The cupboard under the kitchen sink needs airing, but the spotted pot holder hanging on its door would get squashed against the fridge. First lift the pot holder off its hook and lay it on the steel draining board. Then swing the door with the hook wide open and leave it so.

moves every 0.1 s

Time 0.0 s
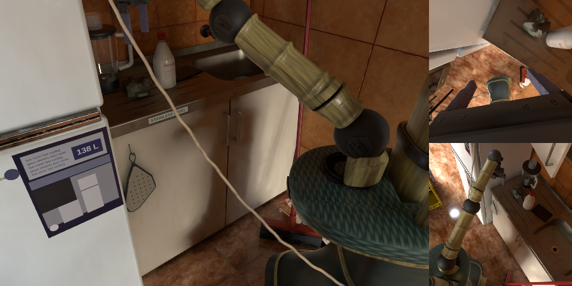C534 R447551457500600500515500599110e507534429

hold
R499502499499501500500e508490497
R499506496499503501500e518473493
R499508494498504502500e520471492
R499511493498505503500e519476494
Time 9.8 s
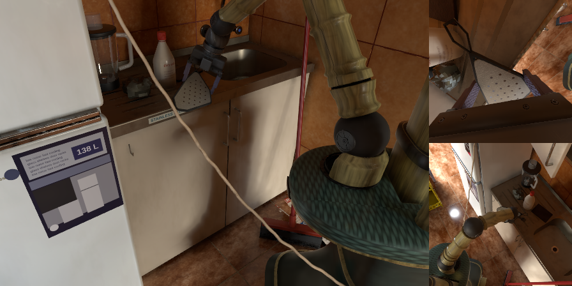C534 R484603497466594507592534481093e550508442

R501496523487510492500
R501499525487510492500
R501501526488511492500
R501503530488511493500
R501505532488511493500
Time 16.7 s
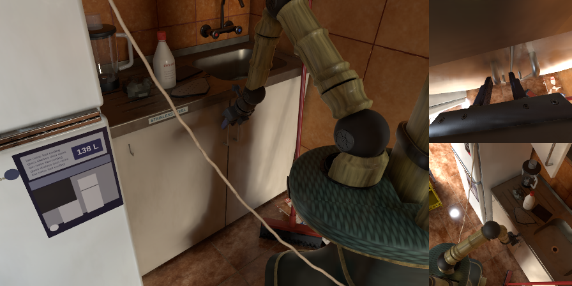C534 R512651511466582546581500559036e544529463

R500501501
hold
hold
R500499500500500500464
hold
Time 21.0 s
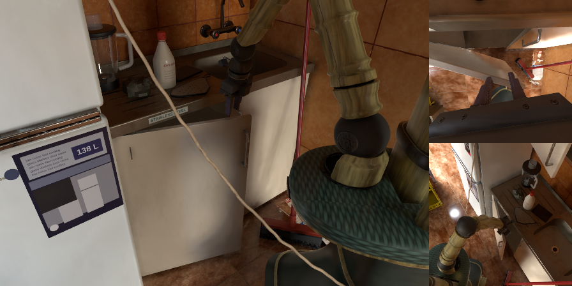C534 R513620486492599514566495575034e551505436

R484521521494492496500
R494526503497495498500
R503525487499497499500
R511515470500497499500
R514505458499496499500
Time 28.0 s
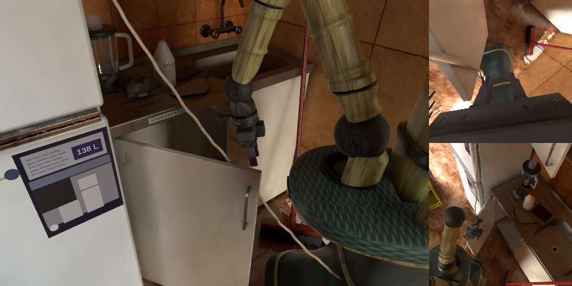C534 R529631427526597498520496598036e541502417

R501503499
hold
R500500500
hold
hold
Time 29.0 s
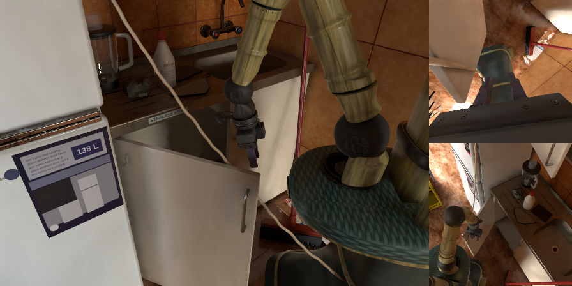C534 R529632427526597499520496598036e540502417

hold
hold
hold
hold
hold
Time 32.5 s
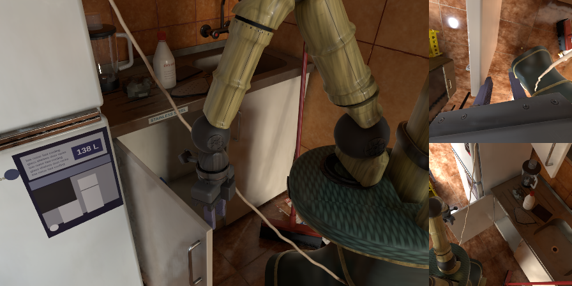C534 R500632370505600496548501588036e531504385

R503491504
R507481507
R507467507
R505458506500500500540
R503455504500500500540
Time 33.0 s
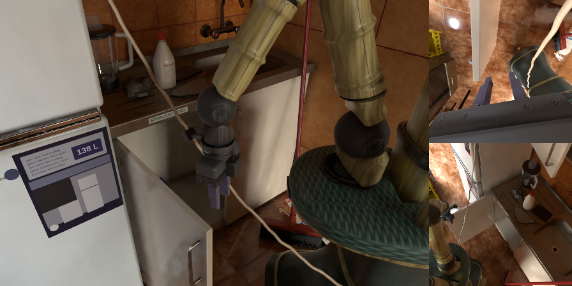C534 R502616374505600496548501588048e544497389

R502458502500500500540
R501467501500500499540
R500478501500500499534
R499489500
hold
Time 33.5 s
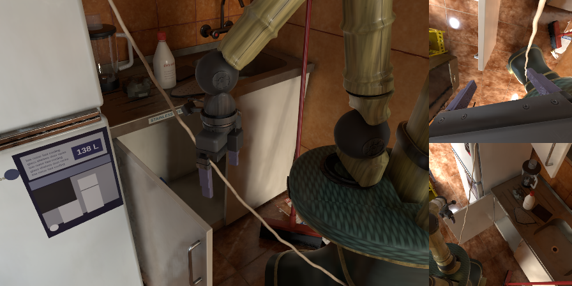C534 R503603374505600496548501588110e557493391

hold
hold
hold
hold
hold
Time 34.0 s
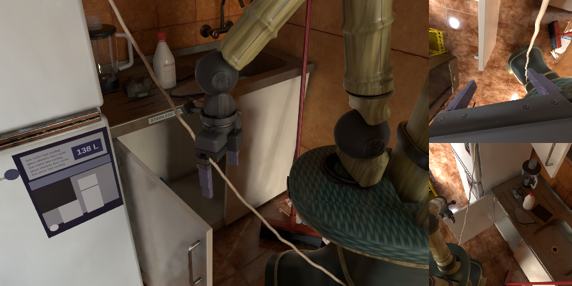C534 R503603374505600496548501588110e557493391

hold
hold
hold
hold
hold
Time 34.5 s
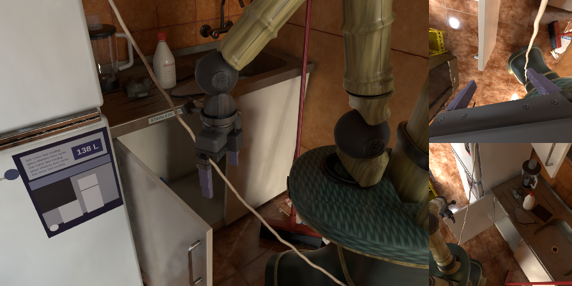C534 R503603374505600496548501588110e556493391

hold
hold
hold
hold
hold
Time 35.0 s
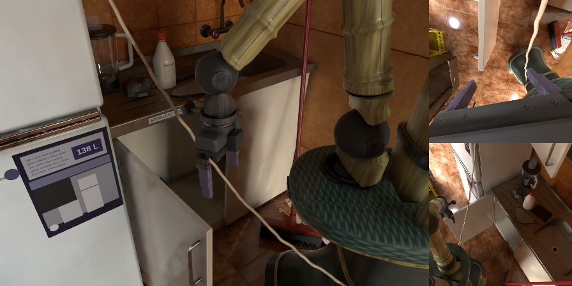C534 R503603374505600496548501588110e556493391

done
